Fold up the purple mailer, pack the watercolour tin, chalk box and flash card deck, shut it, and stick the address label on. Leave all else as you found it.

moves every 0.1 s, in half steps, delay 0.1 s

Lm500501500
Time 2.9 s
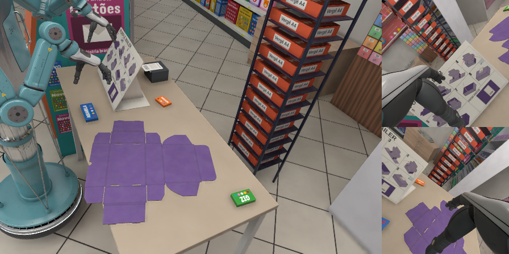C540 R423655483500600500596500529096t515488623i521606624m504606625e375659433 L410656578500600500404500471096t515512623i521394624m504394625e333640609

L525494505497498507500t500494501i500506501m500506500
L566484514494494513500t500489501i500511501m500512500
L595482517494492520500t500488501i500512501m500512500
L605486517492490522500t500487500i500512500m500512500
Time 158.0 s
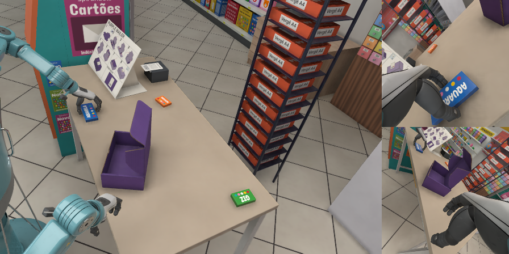C540 R460696361499600500539500592062t515508624i521585625m504585625e410685295 L402725524500600499411500454068t515495624i521411625m504411625e316650537

L498500500
L496498501
hold
hold
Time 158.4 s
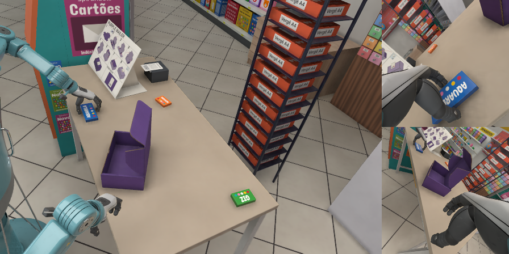C540 R460696361499600500539500592062t515508624i521585625m504585625e410685295 L402725524500600499411500454070t515496624i521411626m504410625e315649537

hold
Lt500495500i500503500m500505500
Lt500494500
Lt500494500i500503500m500505500
Lt500495500i500504500m500505500
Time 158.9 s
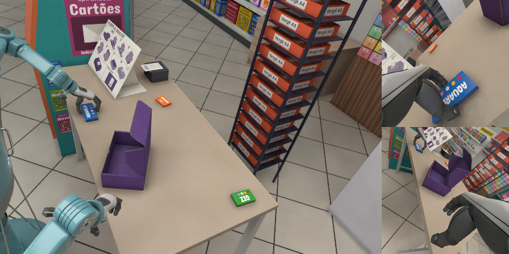C540 R460696361499600500539500592062t515508624i521585625m504585625e410685295 L402725524500600499411500454064t515492624i521413626m504414625e315649537

Lt500495500i500504500m500505500
Lt500496500i500504500m500505500
Lt500501500i500504500m500499500
Li500505500m500499500
Lt500499500i500500499m500501500
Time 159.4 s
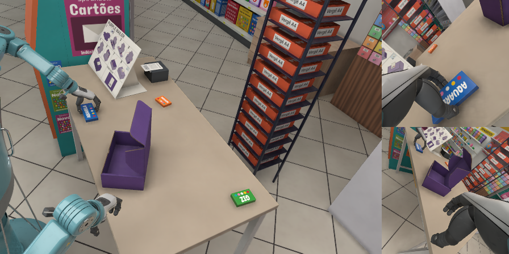C540 R460696361499600500539500592062t515508624i521585625m504585625e410685295 L402725524500600499411500454056t515489624i521418626m504418625e315649537

Lt500492500i500502500m500503500
Lt501486499i500505499m500505499
Lt501485499i499508500m500505499
L502490498t501487499
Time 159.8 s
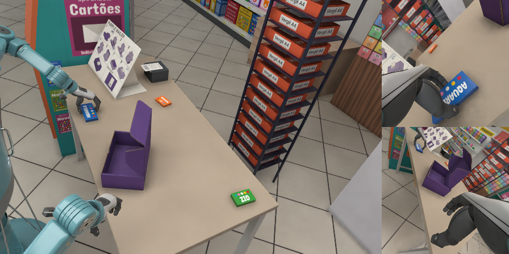C540 R460696361499600500539500592062t515508624i521585625m504585625e410685295 L402725524500600499411500454054t515487624i521418625m504418625e315649537

L507464495t500486498i500509499m500506499
L524446485502502500500i500509499
L553446466502508500500
L578456449500512500500
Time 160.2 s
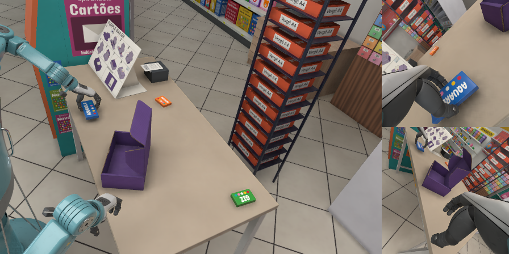C540 R460696361499600500539500592062t515508624i521585625m504585625e410685295 L404718523500600500411500455053t515487624i521419625m504419625e316649537

L589460443500514500500
L591460440500514500500
L591460440500514500500e611564485
L591460440500514500500
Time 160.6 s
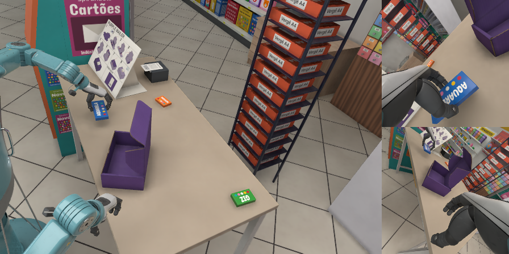C540 R460696362499600500539500592062t515508624i521585625m504585625e410685295 L421710512500600500407500463053t515487624i521419625m504419625e333667537

L588462437500514498500
L578466428500514498500
L557474414500516500500
L538482399500516500500
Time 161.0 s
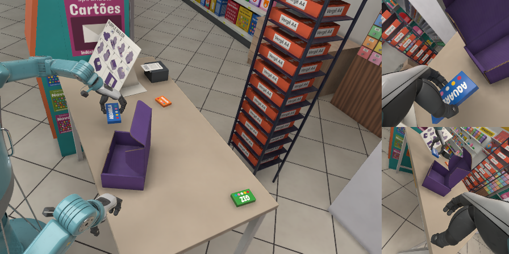C540 R460696361499600500539500592062t515508624i521585625m504585625e410685295 L439702498500600500404500473053t515487624i521419625m504419625e357675531

L518492391500514498500
L509496386500514498500
L507498387500514498500e566508451
L520498390500514500500e569502444
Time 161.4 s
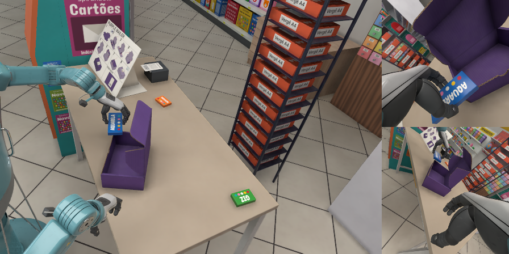C540 R460696361499600500539500592062t515508624i521585625m504585625e410685295 L444699476500600500401500484053t515487624i521419625m504419625e373678521

L540500399500514500500
L560498407500516500500
L576500417500516500500
L571500434500512498500
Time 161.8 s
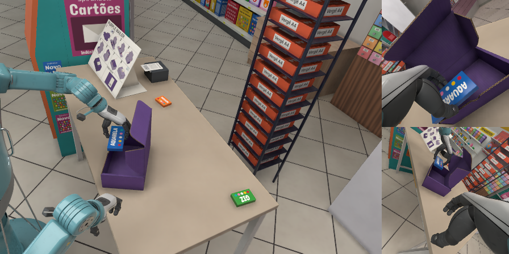C540 R460696361499600500539500592062t515508624i521585625m504585625e410685295 L452699454500600500400500494053t515487624i521419625m504419625e387678508

L540500466
L513498492
hold
hold
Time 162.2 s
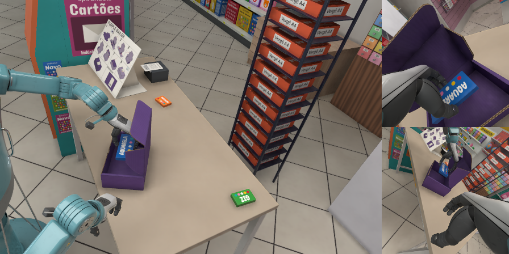C540 R460696361499600500539500592062t515508624i521585625m504585625e410685295 L461699445500600500400500499053t515487624i521419625m504419625e394677499

L502524502
L504550501
L506562501
L506560499t502486499
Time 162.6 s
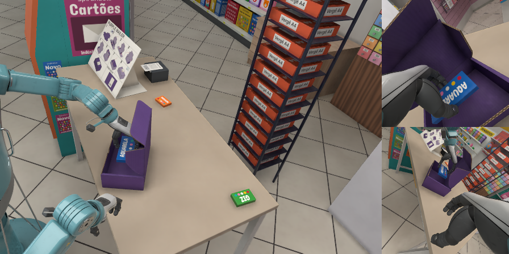C540 R460696361499600500539500592062t515508624i521585625m504585625e410685295 L462702446501600500400501499053t515487624i521419625m504419625e393679499

L502558500e488520502
L500556500
L500550500
L500544500
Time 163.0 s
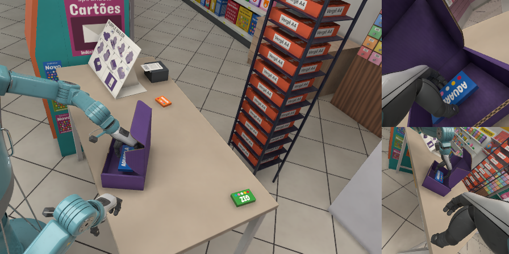C540 R460696361499600500539500592062t515508624i521585625m504585625e410685295 L462717445500600500400500499053t516487624i521419625m504419625e390684499

L500534500
L500522500
L500512500
hold
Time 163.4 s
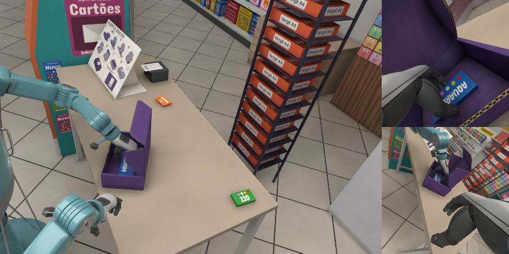C540 R460696361499600500539500592062t515508624i521585625m504585625e410685295 L462724445501600500400501499053t516487625i521419625m504419625e388688499

hold
L500500500t500486498
hold
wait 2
R536512506499490494500t500499500i500502500m500501500 L500502500t500488499i500507499m500505499
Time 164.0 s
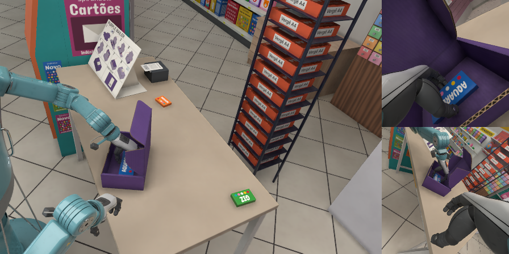C540 R460696361499600500539500592062t515508624i521585625m504585625e410685295 L462724445500600500400500499053t516487624i521419625m504419625e388688499

R571524511498478488500t500493500i500507500m500507500 Lt500495500i500503500m500502500
R588530514497472486500t500492500i500508500m500509500 L500502502t500501500i500499500m500499500
R586530514497472486500m500507500 L498492502t500501500i500499500
R586530512497474486500 L496458501t500501500i500498500m500498500
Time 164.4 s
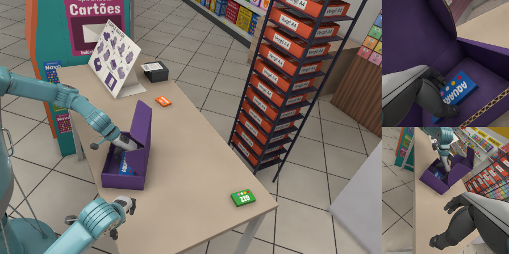C540 R474701363507600499525499597076t515502624i521592625m504592626e416686302 L462724446500600500400500499056t516489624i521418625m504418625e388688499

R588530512499474486500 L496420501t500502500i500498500m500498500
R586530512499474484500 L494402499t500505500i500496500m500495500
R586530512497474484500 L487404498500500502500t500510500i500491500m500490500
R588530512497474484500 L457424500500496502500t500510500i500491500m500491500e507468515
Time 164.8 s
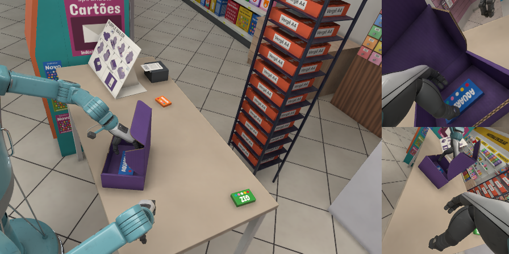C540 R490707366515599501508498600079t515500624i521593625m504594625e425685313 L462711446501600500400501499060t516491624i521415625m504415625e391682500

R581526511497474486500 L425448502498492500500e491484526
R550516507498484490500 L405474516500488500500
R519506503 L409490533500486502500
L447502563500486502500
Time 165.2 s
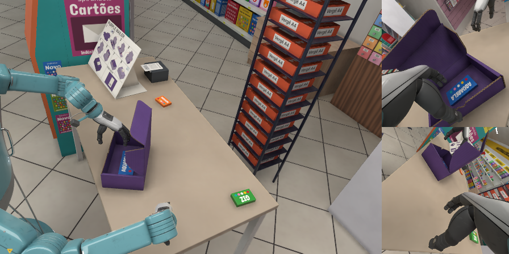C540 R506712368523597502491500600079t515500624i521593625m504594625e434679325 L446698448501600500400501493079t516500624i521407625m504407625e390679504

L491512591500488502500
L518518607500488502500
L528518607500488502500
L532518606500488500500
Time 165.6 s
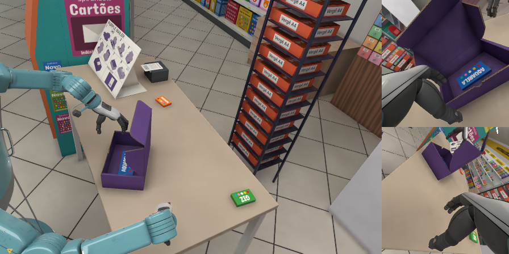C540 R506712368524597502491500600079t515500624i521593625m504594625e434679325 L444700466500600500401500484079t516501624i521407625m504407625e379680515

L532518606500488500500
L530518606500488500500e463486531
L532518604500490500500
L532518604502490500500
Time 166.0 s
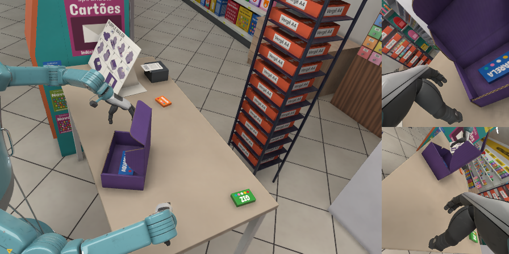C540 R506712368524597502491500600079t515500624i521593625m504594625e434679325 L451704489499600500403499476079t516501624i521407625m504407625e371678522

L532518604502488498500
L530516606500488498500
L530516606500488500500
L532518604500488500500
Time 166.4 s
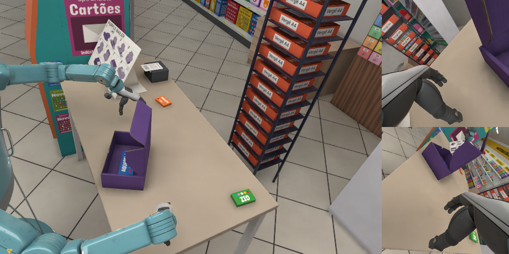C540 R506712368524597502491500600079t515500624i521593625m504594625e434679325 L457708511500600499405499468079t516501624i521407625m504407625e367677525

L534518604502490498500
L532516604502490498500
L528514596502490500500
L520510561502492500500
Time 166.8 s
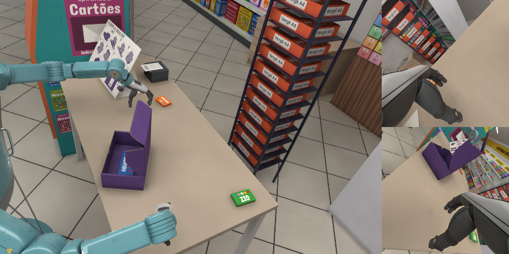C540 R506712368524597502491500600079t515500624i521593625m504594625e434679325 L464712533500600499408499461079t516501624i521407625m504407625e369675525

hold
hold
hold
hold
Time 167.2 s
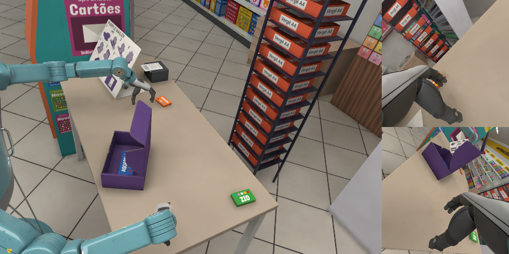C540 R506712368524597502491500600079t515500624i521593625m504594625e434679325 L466712538500600500409500459079t516501624i521407625m504407625e372674524

hold
hold
L500500498
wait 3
B502499502
B509494506
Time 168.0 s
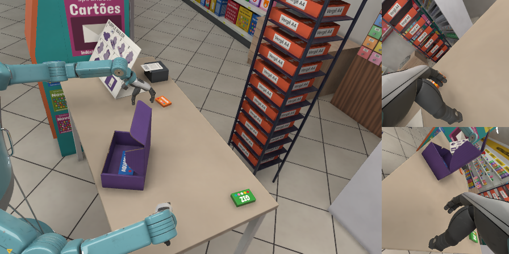C540 R506712368524597502491500600079t515500624i521593625m504594625e434679325 L466712538500600500409500459079t516501624i521407625m504407625e372674524

B520488513
B530482520
B539477527
B546473532
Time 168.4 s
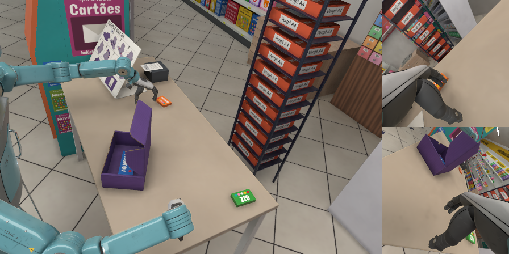C540 R519712374524597503487500599079t515500624i521593625m504594625e445679327 L470712541500600500411500455079t516501624i521407625m504407625e376674523

B551470535
B554468537
B556467538
B555468537
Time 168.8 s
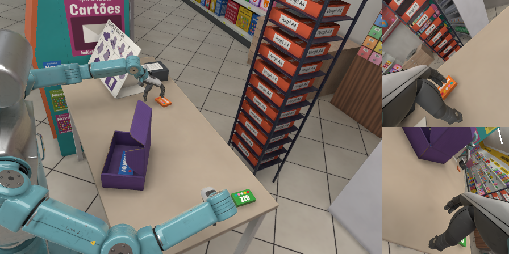C540 R546712389523597506476500597079t515500624i521593625m504594625e477679335 L480712550500600500416500445079t516501624i521407625m504407625e387674522

B552470535
B547473532
B540477528
B532481522
